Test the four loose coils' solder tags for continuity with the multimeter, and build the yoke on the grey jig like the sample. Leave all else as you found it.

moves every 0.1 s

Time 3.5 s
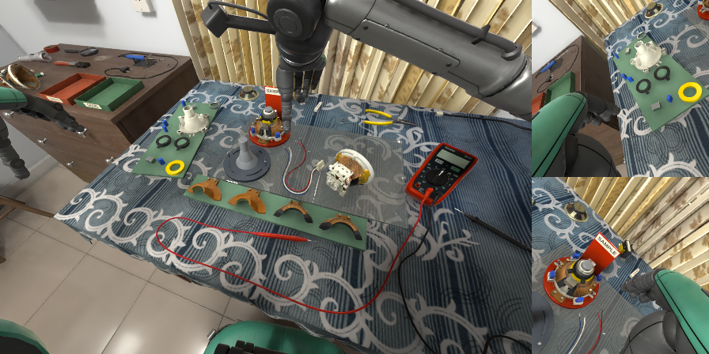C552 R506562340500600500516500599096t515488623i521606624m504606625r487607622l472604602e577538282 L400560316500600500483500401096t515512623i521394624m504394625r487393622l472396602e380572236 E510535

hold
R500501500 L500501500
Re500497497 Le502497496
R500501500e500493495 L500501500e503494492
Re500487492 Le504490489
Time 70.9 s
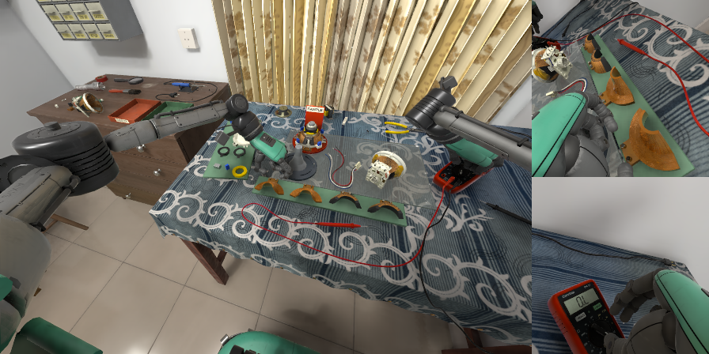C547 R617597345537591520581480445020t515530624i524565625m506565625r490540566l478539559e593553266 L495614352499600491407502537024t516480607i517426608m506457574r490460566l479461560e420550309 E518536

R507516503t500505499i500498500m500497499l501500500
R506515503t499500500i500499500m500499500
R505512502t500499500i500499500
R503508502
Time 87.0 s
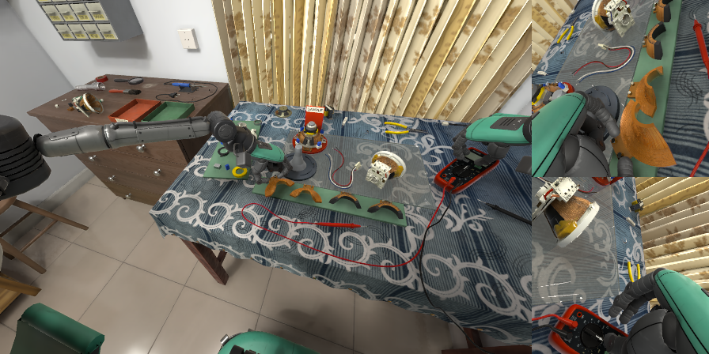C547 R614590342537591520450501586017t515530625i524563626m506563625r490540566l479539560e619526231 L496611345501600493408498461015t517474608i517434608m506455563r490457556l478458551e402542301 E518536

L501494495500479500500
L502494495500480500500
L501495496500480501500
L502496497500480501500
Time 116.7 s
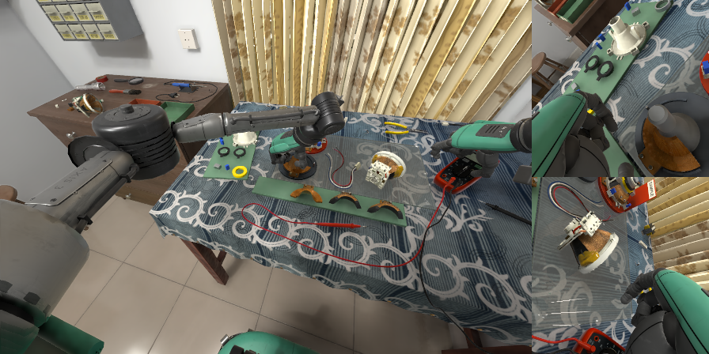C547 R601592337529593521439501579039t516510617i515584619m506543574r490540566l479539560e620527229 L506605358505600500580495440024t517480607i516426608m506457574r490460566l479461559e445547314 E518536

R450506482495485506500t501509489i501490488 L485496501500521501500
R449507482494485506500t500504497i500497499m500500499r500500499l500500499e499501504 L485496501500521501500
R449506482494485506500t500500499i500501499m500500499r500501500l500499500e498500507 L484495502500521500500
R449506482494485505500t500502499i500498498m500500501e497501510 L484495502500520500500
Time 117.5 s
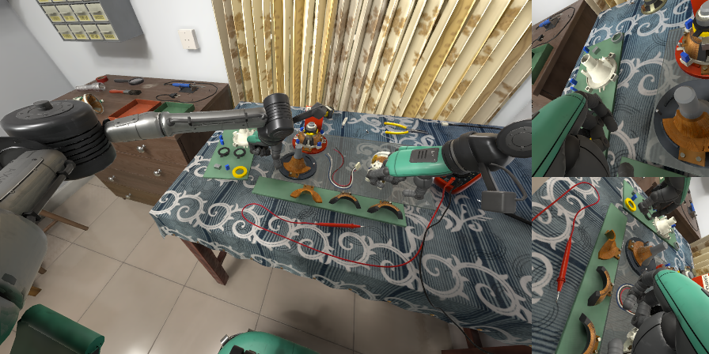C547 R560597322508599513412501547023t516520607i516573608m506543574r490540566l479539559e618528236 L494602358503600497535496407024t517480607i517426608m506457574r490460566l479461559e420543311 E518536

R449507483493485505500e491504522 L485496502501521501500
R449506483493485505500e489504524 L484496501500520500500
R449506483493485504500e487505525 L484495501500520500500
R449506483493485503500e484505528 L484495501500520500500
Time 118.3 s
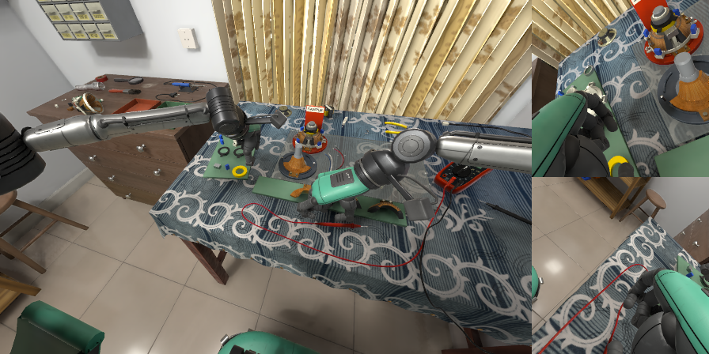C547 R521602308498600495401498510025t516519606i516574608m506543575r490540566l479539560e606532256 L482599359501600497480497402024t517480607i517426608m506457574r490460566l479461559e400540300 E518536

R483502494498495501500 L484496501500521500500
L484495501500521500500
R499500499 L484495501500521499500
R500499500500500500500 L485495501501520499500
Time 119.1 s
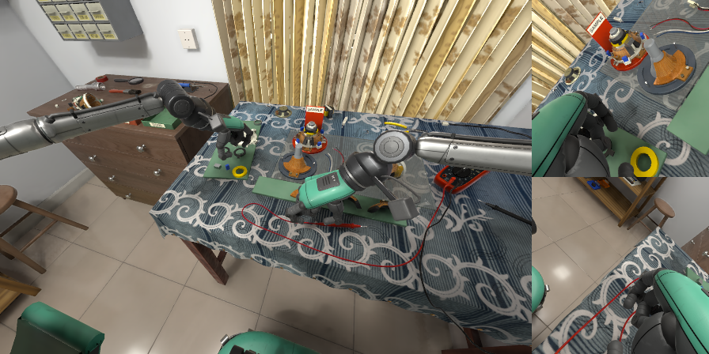C547 R517602307497600493400498505025t516519606i516574608m506543575r490540566l479539560e603533259 L471596360500600497433498426024t517480607i517426608m506457574r490460566l479461559e389539290 E518536

L484495501501521500500e496496495
L485495501501521500500
L484495502501521500500
L485497501500521500500
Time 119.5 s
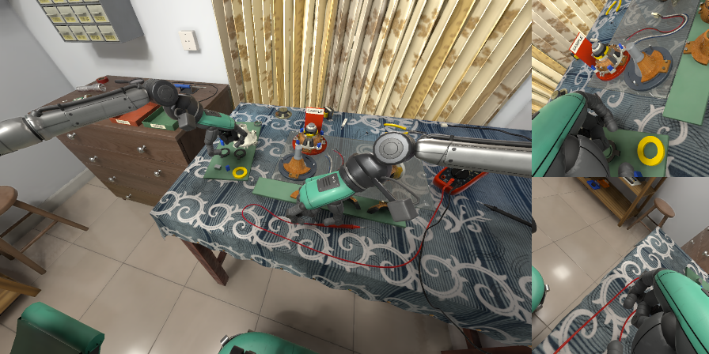C547 R517603307497600493400498505025t516519606i516574608m506543575r490540566l479539560e603533259 L464594361500600498413499451024t517480607i517426608m506457574r490460566l479461559e388539289 E518536

L485496502500521500500
L485496501500521500500
L485496501500520500500
L487496501501517500500
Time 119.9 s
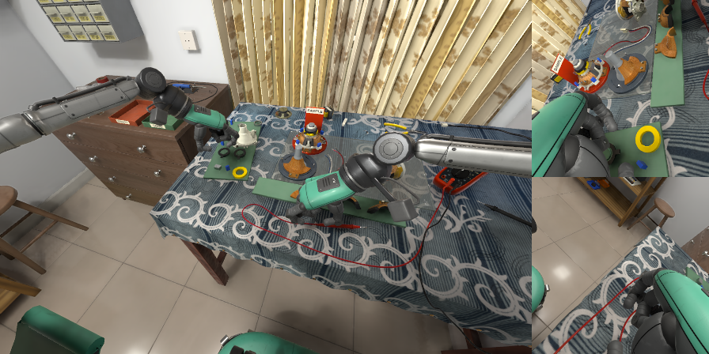C547 R517603307497600493400498505025t516519606i516574608m506543575r490540566l479539560e603533259 L458593362500600499403500478024t517480607i517426608m506457574r490460566l479461559e389539290 E518536

L491496501501513500500
L495498500
hold
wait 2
B502501499
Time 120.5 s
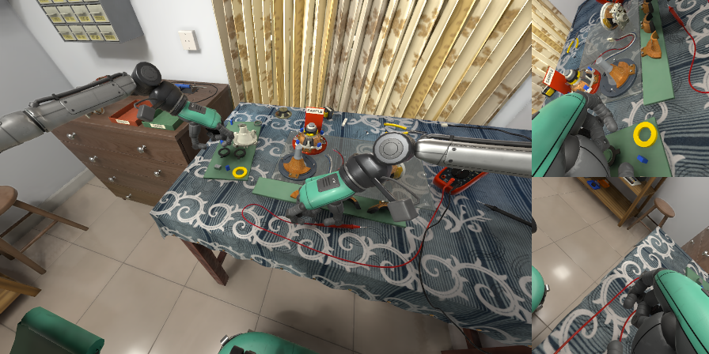C547 R517603307497600493400498505025t516519606i516574608m506543575r490540566l479539560e603533259 L455592362500600500401500489024t517480607i517426608m506457574r490460566l479461559e390540291 E518536

B507505496
B514511491
B522517485
B528522481
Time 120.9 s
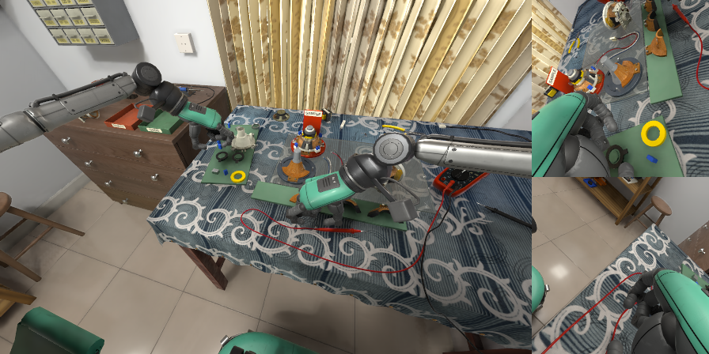C547 R517603307497600493400498505025t516519606i516574608m506543575r490540566l479539560e603534260 L456592363500600500401500489024t517480607i517426608m506457574r490460566l479461559e390540292 E518536

B534526478
B537528476
B539529475
B538528475
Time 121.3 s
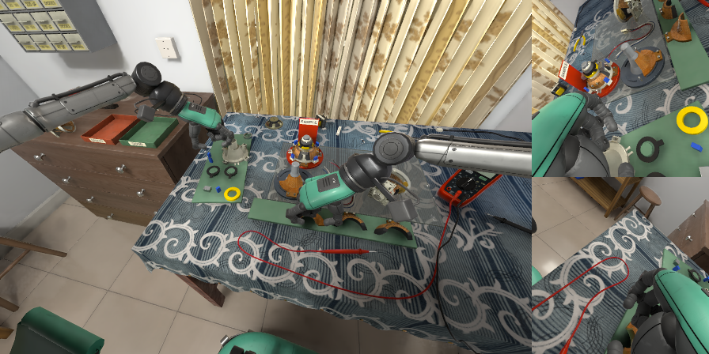C547 R517603307497600493400498505025t516519606i516574608m506543575r490540566l479539560e603533259 L456592362500600500401500489024t517480607i517426608m506457574r490460566l479461559e390540291 E518536

B536527476
B533525478
B528521482
B522516486
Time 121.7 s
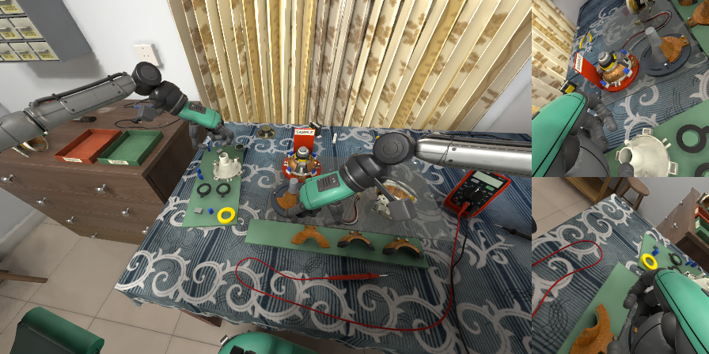C547 R517603307497600492400498505025t516519606i516574608m506543575r490540566l479539560e603533259 L456592362500600499401500489024t517480607i517426608m506457574r490460566l479461559e390540291 E518536

B514511491
L501498498500500500500
hold
hold
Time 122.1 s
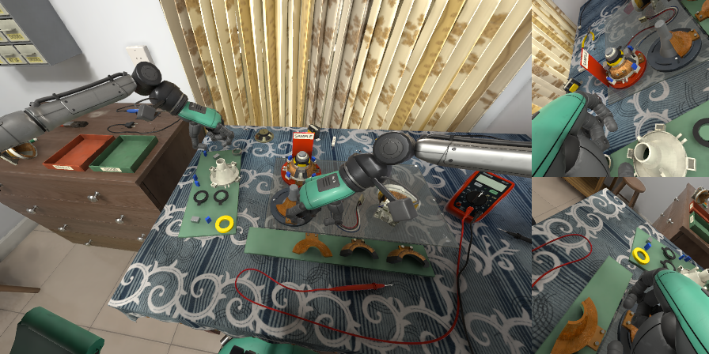C547 R517603307497600492400498505025t516519606i516574608m506543575r490540566l479539560e603533259 L456592362500600499401500489024t517480607i517426608m506457574r490460566l479461559e391540291 E518536

hold
hold
hold
hold
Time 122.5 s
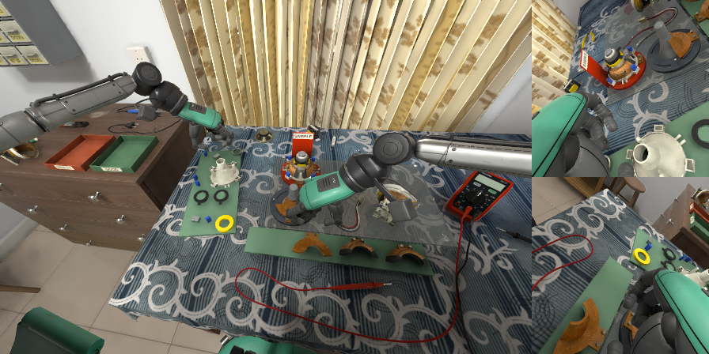C547 R517603307497600492400498505025t516519606i516574608m506543575r490540566l479539560e603533259 L456592362500600499401500489024t517480607i517426608m506457574r490460566l479461559e390540291 E518536

hold
hold
hold
hold
R500508500
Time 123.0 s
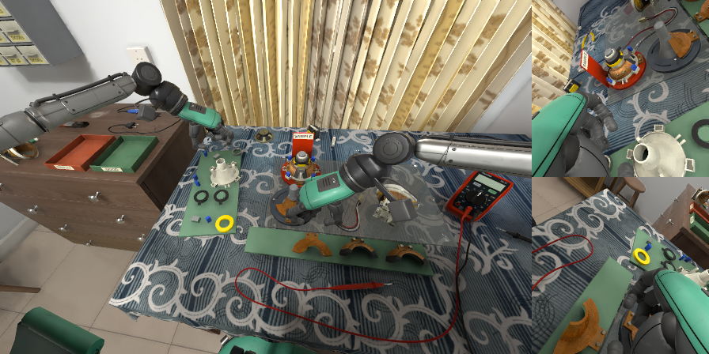C547 R517603307497600493400498505025t516519606i516574608m506543575r490540566l479539560e603533259 L456592362500600499401500489024t517480607i517426608m506457574r490460566l479461559e390540291 E518536

R501517499
R501525499
R501527500500499500500
R501527500
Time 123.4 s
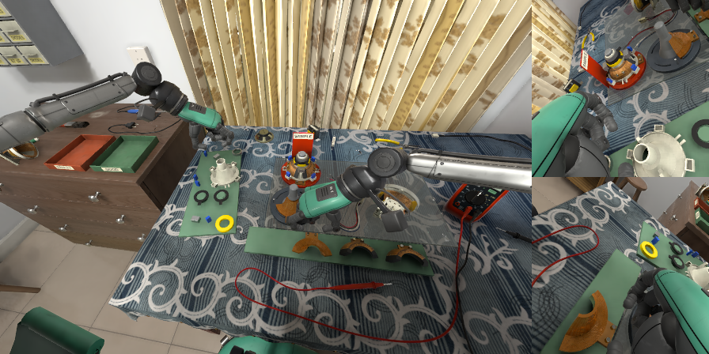C547 R517612307497600492400498505025t516519606i516574608m506543575r490540566l479539560e602538260 L455592362500600499401500489024t517480607i517426608m506457574r490460566l479461559e390540291 E518536

R501524499e497510503
R501519499e497507502
R500514500e498505501
R500507500
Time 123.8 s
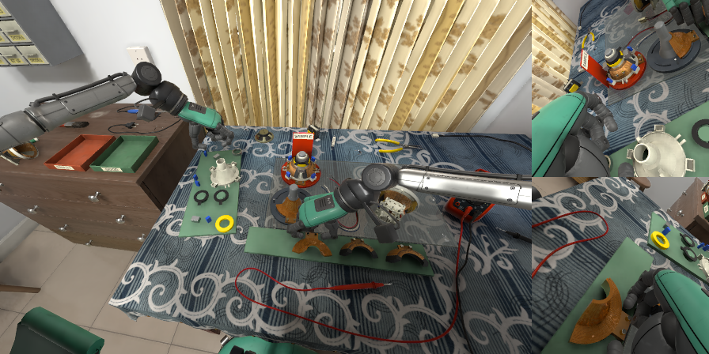C547 R518620307497600492400498505025t516519606i516574608m506543575r490540566l479539560e601542261 L456592362500600499401500489024t517480607i517426608m506457574r490460566l479461559e390540291 E518536

hold
hold
Rt501505500i501495500
hold
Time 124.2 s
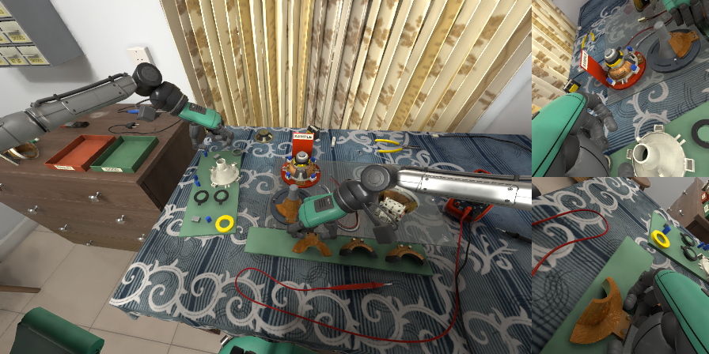C547 R518620307498600493400498505022t517520606i517572608m506543575r490540566l479539560e601542261 L456592362500600499401500489024t517480607i517426608m506457574r490460566l479461559e390540291 E518536

Ri501495500
Ri500495500
Ri500495500
Rt500503500i500495500
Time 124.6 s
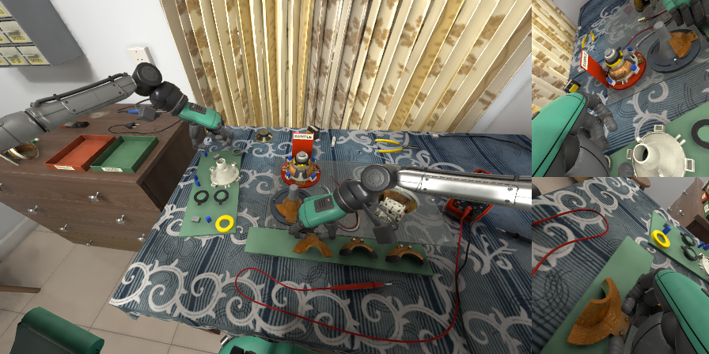C547 R518620307498600493400498505017t517523606i517566608m506543575r490540566l479539560e601542261 L456592362500600499401500489024t517480607i517426608m506457574r490460566l479461559e390540291 E518536

Rt500504500i500498500
Rt500504499i501496498m500500499r500500499l500500499
Rt501514496i503486493m500500497r500500497l500500497
Rt503523490i505477486l501500497
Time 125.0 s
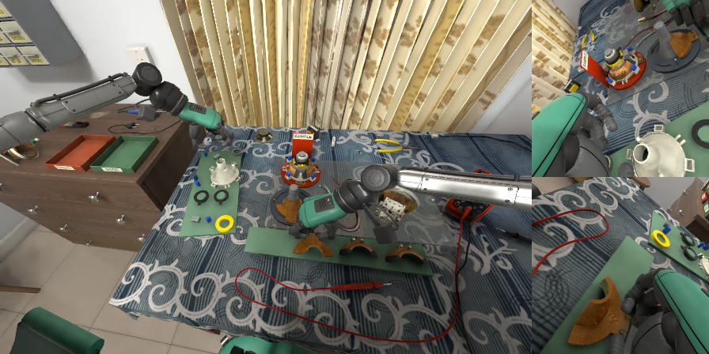C547 R518620307498600493400498505014t517525606i518566608m506544573r490540564l478539558e601542261 L456592362500600499401500489024t517480607i517426608m506457574r490460566l479461559e390540291 E518536

Rt503525488i505475484m500500497r500500497
Rt503527487i505474483m500500497r500500497l501501497
Rm500500497
Rm500500497r500500497l500500498
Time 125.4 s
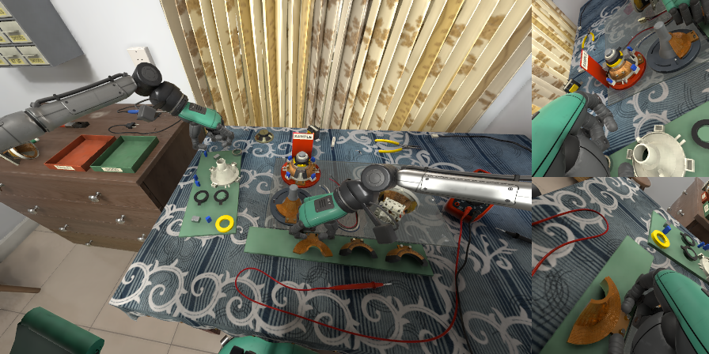C547 R518620307498600493400498505014t517526606i518566608m506544569r491540561l479540555e601542261 L456592362500600499401500489024t517480607i517426608m506457574r490460566l479461559e390540291 E518536

Rm500500497r500500497l500500498
hold
R499501499m500500497r500501498l500501498
R499497499
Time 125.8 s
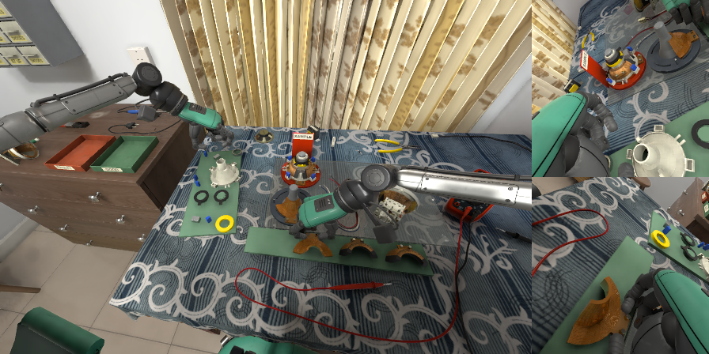C547 R518620307498600493400498505014t517526607i518566608m506544566r491540558l479540553e601542261 L456592362500600499401500489024t517480607i517426608m506457574r490460566l479461559e390540291 E518536

R499492499
R499487500m500501498r499501499l500501499
R500488500
R500493499t503527484i505475484r499501499l500501499
